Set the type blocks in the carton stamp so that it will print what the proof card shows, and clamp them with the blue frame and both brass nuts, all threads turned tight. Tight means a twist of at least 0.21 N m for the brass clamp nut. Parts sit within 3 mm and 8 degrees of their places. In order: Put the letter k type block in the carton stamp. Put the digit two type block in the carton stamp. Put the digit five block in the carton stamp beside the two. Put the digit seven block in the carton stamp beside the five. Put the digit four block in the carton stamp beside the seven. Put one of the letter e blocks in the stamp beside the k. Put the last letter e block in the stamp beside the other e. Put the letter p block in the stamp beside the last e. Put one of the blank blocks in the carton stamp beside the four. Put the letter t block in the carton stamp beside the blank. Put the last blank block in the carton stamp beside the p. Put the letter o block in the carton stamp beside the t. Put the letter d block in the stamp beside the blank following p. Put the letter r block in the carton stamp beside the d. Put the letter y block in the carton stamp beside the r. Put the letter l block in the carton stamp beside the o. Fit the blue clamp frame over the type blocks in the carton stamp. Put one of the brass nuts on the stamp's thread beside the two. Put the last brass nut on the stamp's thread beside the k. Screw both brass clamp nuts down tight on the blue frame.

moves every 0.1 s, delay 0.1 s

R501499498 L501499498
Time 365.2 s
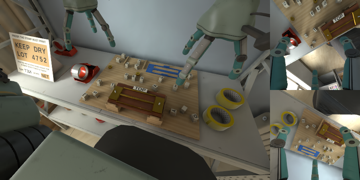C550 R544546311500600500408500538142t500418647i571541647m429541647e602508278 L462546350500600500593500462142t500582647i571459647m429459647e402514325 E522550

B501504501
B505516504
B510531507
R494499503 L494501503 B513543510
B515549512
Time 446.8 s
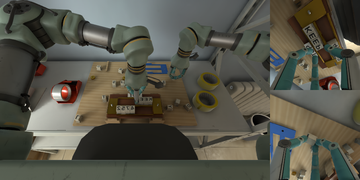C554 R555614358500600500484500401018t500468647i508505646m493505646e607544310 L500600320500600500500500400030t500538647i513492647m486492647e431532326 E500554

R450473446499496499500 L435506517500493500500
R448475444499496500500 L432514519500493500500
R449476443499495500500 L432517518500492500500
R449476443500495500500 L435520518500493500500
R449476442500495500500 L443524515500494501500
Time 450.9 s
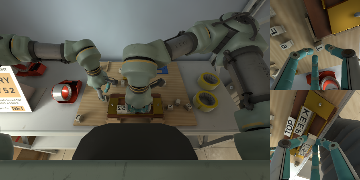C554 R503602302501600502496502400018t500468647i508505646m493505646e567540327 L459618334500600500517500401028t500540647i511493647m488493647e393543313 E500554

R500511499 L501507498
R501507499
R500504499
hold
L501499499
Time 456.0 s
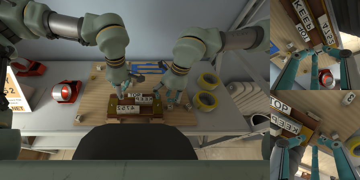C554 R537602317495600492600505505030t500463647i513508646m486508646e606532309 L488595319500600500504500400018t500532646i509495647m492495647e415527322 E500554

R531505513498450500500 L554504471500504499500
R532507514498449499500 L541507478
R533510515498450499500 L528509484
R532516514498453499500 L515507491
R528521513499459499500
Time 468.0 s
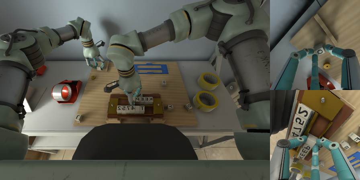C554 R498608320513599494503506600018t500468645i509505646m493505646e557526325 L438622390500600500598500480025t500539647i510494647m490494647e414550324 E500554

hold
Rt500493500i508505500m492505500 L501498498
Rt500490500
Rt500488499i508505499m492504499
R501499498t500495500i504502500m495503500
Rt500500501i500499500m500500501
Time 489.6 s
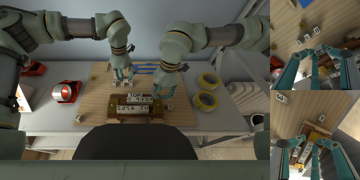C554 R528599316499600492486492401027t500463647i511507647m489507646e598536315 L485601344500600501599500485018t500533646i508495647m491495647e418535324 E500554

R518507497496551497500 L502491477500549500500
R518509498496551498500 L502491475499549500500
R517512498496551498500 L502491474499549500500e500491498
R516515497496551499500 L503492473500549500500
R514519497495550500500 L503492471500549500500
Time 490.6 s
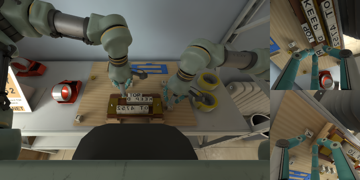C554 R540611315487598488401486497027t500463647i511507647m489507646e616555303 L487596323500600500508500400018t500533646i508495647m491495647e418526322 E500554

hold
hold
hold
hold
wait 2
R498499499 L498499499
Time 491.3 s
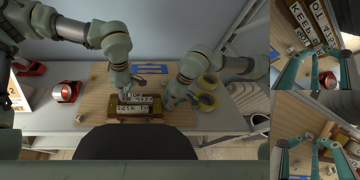C554 R541615315485598488401486506027t500463647i511507647m489507646e616558302 L487598320500600499499499400018t500533646i508495647m491495647e418527323 E500554

hold
hold
hold
hold
R500506499 L500506499501501500500
R500513499 L500513499502502501500
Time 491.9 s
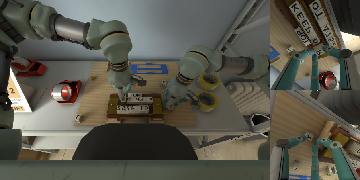C554 R540615315485598488401486506027t500463647i511507647m489507646e616558303 L487599321500600499499499400018t500533646i508495647m491495647e418527322 E500554

R500520499 L500518499
R499520499 L500517499
R499515499 L500514499
L500511499
L500507499
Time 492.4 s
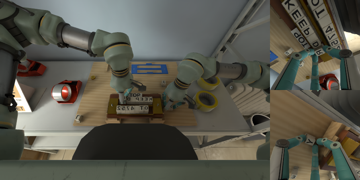C554 R540622315485598488401486506027t500463647i511507647m489507646e616562302 L487605321499600501497501400018t500533646i508495647m491495647e419530324 E500554

L500504499
L500502499
hold
hold
Lt500510500i506497500m497498500
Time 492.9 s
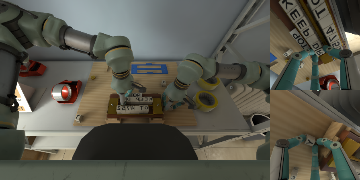C554 R541623315485598488401486506027t500463647i511507647m489507646e616563302 L488607321499600501497501400018t500533647i508496647m491496647e420532324 E500554

Lt500515499i508495499m496497500
Lt500518498m494496500
Lt500509499i504497500m497498500
Lt500503501i499501501m501500500
Lt500497503i497502501m502502500
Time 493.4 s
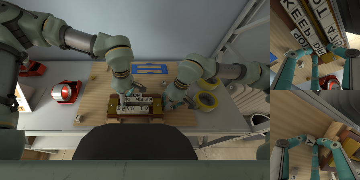C554 R540623315485598488401486506027t500463647i511507647m489507646e616563302 L488607321499600501497501400035t500545645i515491646m487493647e420532324 E500554

Lm502502500
hold
Lt500500501m501500500
Lt500500501
Lt500499501i499500500
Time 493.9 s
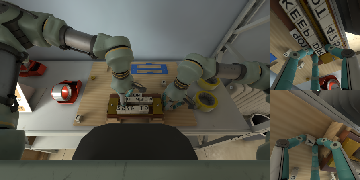C554 R541623315485598488401486506027t500463647i511507647m489507646e616563302 L488607321499600501497501400028t500540647i512493647m489495647e420532324 E500554

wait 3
Rt500505500i497498500m503498500
hold
hold
Rt500504500i498498500
Rt500505499i497497500m502498500
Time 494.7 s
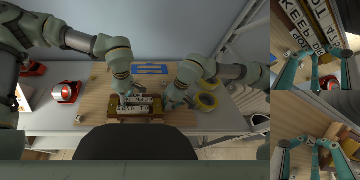C554 R540623315485598488401486506022t500466647i509506647m491506647e616563302 L488607321499600501497501400026t500539648i511493647m489494647e420532324 E500554

Rt500507498i497496499m503497499
Rt500508497i496495498m504496499
Rt500509497i496495497m504495498
Rt500510496i496494495m504495497
Rm504494496
hold
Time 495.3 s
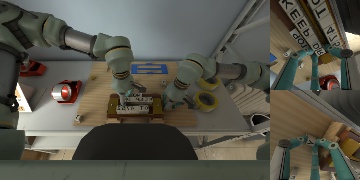C554 R540623315485598488401486506019t500468646i508505647m492505647e616563302 L488607321499600501497501400026t500539648i511493647m489494647e420532324 E500554

Lm499499500
hold
hold
R499490499 L499490499
R499481499500499500500 L497481498
R498466499500494500500 L486474495500501500500
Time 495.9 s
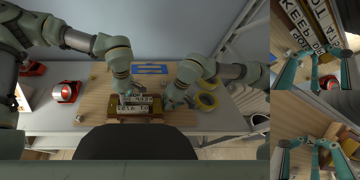C554 R540622315485598488401486506019t500468646i508505646m492505646e616563302 L488606321499600501497501400027t500539648i511493647m488494647e420532324 E500554

R496455498500487500500 L471476491499502500500m500500499
R488444498500476500500 L453489486498504500500
R478440498500466500500 L438503482497505499500
R464448498500458500500 L430514480497506500500
R452462497500455500500 L427519479497506500500
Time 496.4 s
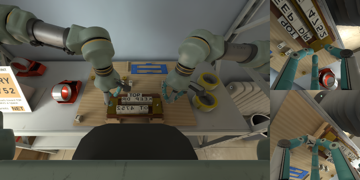C554 R536602315489598485404486478019t500468646i509505646m492505646e612551307 L472601317500600499493499400027t500539648i511493647m488494646e406527318 E500554

R443479496500453500500 L428520479496506500500
R440490495500453499500 L430520479496506500500
R439497495500453500500 L435520480497506500500
R438500495500453500500 L442519482498505501500
R436501495500453501500 L456519486
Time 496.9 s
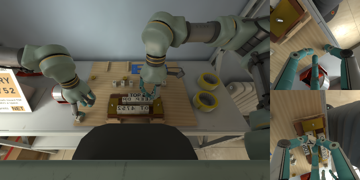C554 R514595314501598481438486423019t500468646i509505646m492505646e586539322 L443610309500600494484495401027t500539648i511493647m488494646e379533299 E500554

R434501495500455501500 L470517490499502501500
R437502495500461501500 L485512494
R444504496501469501500 L494505497
R458507497501479501500
R471509497501488501500
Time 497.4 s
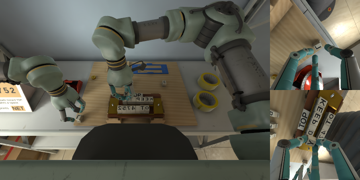C554 R488596313511598485491486401019t500468646i509505646m492505646e554534327 L433616306500600493482493402027t500539648i511493647m488494646e370538288 E500554

R485507498
R494503498500498501500
hold
hold
hold
hold
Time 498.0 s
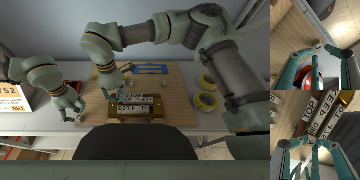C554 R482599313512598486498486401019t500468646i509505646m492505646e545534327 L433616306499600493482493402027t500539648i511493647m488494646e370538288 E500554

hold
R502499499 L502499499
R503499499 L503499499
hold
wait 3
R502506500501500501500 L501505499
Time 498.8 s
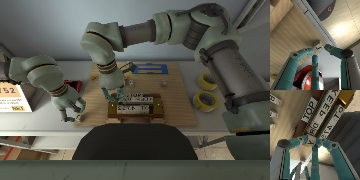C554 R483599313512598486498486401019t500468646i509505646m492505646e546534327 L433616306499600493482493402027t500539648i511493647m488494646e370538288 E500554

R502512501501501503500 L502513499500499500500
R503518501501501503500 L502519499
R503518500 L502520499
R503515499 L501514499
R502511498
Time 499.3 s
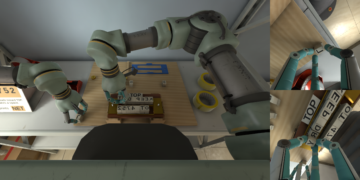C554 R483604314509599486498487401019t500468646i509505646m492505646e548538327 L434622306499600493483493402027t500539648i511493647m488494646e370541290 E500554

R501507498
R501504498
hold
hold
hold
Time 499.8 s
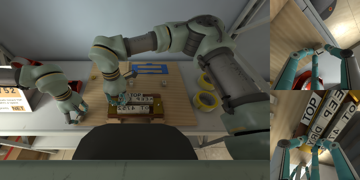C554 R483607313509599487498487401018t500468646i508505646m492505646e548541328 L433623306499600493483493402027t500539648i511493647m488494646e371542290 E500554

Rt500495500i506503500m494503500
Rt500492500i508504499m492504499
Rt500489500i508504499m492504499
Rt500494500i507504500m493504500
R501499499t500500501i501501501m499501501
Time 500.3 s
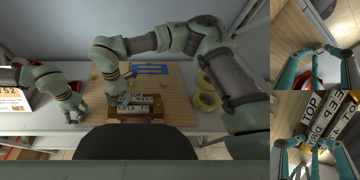C554 R483607313509599487498487401034t500459646i515509645m485509645e548541328 L433623306499600493483493402027t500539648i511493647m488494646e371542290 E500554

Rt500504501i498499502m502499502
Rm503498501
R501499499i497498501
hold
hold
hold
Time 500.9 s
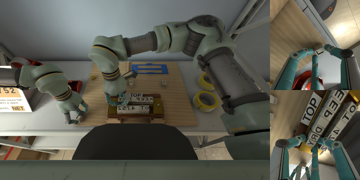C554 R483607314509599487498487401030t500462647i514508647m486508647e548541328 L433623306499600493483493402027t500539648i511493647m488494646e371542290 E500554

Lt500494499i497502500m503502501
hold
Lm503501500
Lt500496499
Lt500494498i498501499m503501499
Lt500493497i498502498m503502498
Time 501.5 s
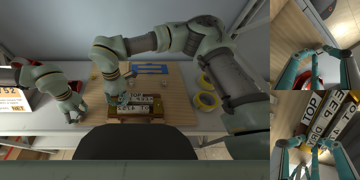C554 R483607314509599487498487401030t500462647i513508647m486508647e548541328 L433623306499600493483493402021t500534647i509494647m491494647e371542290 E500554

Lt500492496i497502497m503503498
Lt500492496i497504497m503504497
Lt500492497i497505497m503506497
Li497506497m503507497
hold
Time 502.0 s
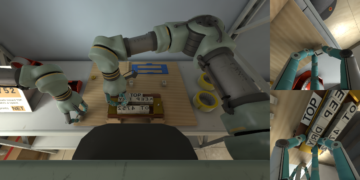C554 R483607314509599487498487401030t500462647i513508647m486508647e548541328 L433623306499600493483493402019t500531645i509494646m492494646e371542290 E500554

hold
R501490499 L501490499
R502481500500501500500 L502479499500499500500
R504470504501508501500 L504464500500490500500
R507466510502517501500 L507454500500479500500
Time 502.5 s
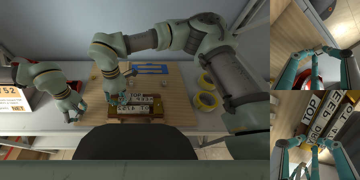C554 R484604314509599486497487401030t500462647i513508647m486508647e548539328 L434620306500600493483493402018t500532645i508494646m491494646e370541289 E500554

R514473521503530501500 L517450500500466501500
R520484532504539501500 L527452499500458501500
R524494539504545501500 L537463499499453500500
R525498540505547501500 L543475499500452500500
R523498539505548500500 L545486499500451500500e529496534
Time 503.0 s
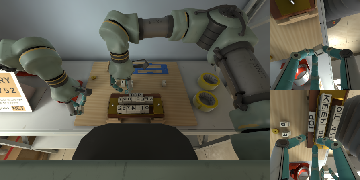C554 R490596325501599489452491413030t500462647i513508647m486508647e558536327 L443602306503600494534493406018t500532645i508494646m491495646e373534292 E500554

R522498536505548499500 L545492498500451500500e533499536
R521498536505548498500 L544495498500450499500e533502534
R522498537505548498500 L543495497500450499500
R522498538505544498500 L543496497500450499500
R522498538504540498500 L542496496500450499500
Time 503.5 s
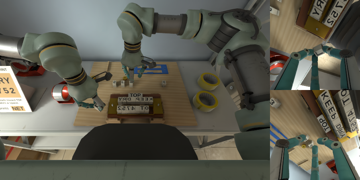C554 R498596341498600496407497463030t500462647i513508647m486508647e567538327 L460599306506600497587493451018t500532645i508494646m491495646e386533306 E500554

R520498533503531498500 L542496496500450500500
R516499526502522498500 L541496495500450500500
R510499516501512499500 L541495495500450500500
L541496494500450499500
L541495493500450499500
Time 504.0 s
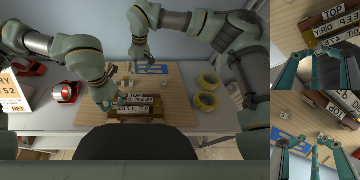C554 R505596353500600500400500500030t500462647i513508647m486508647e570538326 L477597304506600502598494520018t500532645i508494646m491495646e404535318 E500554

L542496493500450499500
L544495494500450500500
L546496495500450500500
L549495496500450500500
L551496496500451500500
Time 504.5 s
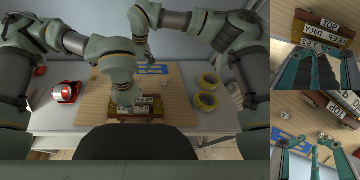C554 R505596353500600500400500500030t500462647i513508647m486508647e570538326 L495596302504600505560493580018t500532645i508494646m491495646e427538327 E500554

L553498495500454500500
L551502495501460500500
L541507496501471500500
L529511497501481499500
L515510498
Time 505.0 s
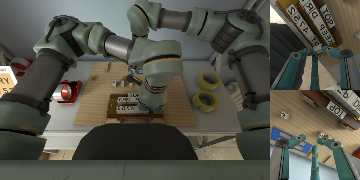C554 R505596353500600500400500500030t500462647i513508647m486508647e570538326 L515597301499600507507493600018t500532645i508494646m491495646e452542329 E500554

hold
hold
L499499499500500500500
hold
hold
hold
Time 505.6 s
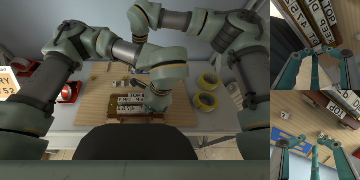C554 R505596353500600500400500500030t500462647i513508647m486508647e570538326 L518599301500600507501493600018t500532645i508494646m491495646e456544328 E500554

hold
R498499499 L498499499
hold
hold
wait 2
L500499499499498497500
